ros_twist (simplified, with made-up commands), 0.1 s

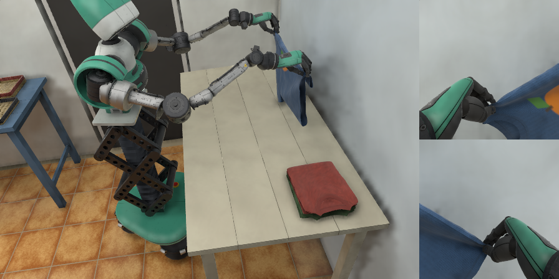R 782 -88 1154, 61 9 -79, 78 11 61, 0, tips 14 37 125, 20 51 126, 5 51 126, -12 47 122, -28 49 109. L 721 338 1152, 61 9 -79, -78 -11 -61, 0, tips 14 -37 125, 22 -53 126, 2 -51 127, -12 -47 122, -28 -49 109. Base. Camera 530 -1162 1751, -11 76 -65, 99 5 -11

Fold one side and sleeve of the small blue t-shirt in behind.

right_twist: {linear: {x: -0.075, y: -0.012, z: -0.048}, angular: {x: 0.00, y: 0.00, z: 0.00}}
right_gripper: {position: 0.000}
right_thumb: {thumb_x: 0.000, thumb_y: 0.000, thumb_z: 0.000}
right_index: {index_x: 0.000, index_y: 0.000, index_z: 0.000}
right_middle: {middle_x: 0.000, middle_y: 0.000, middle_z: 0.000}
right_ring: {ring_x: 0.000, ring_y: 0.000, ring_z: 0.000}
right_little: {little_x: 0.000, little_y: 0.000, little_z: 0.000}
left_twist: {linear: {x: -0.077, y: -0.009, z: -0.045}, angular: {x: 0.01, y: 0.03, z: 0.00}}
left_gripper: {position: 0.000}
left_thumb: {thumb_x: 0.000, thumb_y: 0.000, thumb_z: 0.000}
left_index: {index_x: 0.000, index_y: 0.000, index_z: 0.000}
left_middle: {middle_x: 0.000, middle_y: 0.000, middle_z: 0.000}
left_ring: {ring_x: 0.000, ring_y: 0.000, ring_z: 0.000}
left_little: {little_x: 0.000, little_y: 0.000, little_z: 0.000}
cmd_vel: {linear: {x: 0.000, y: 0.000}, angular: {z: 0.00}}
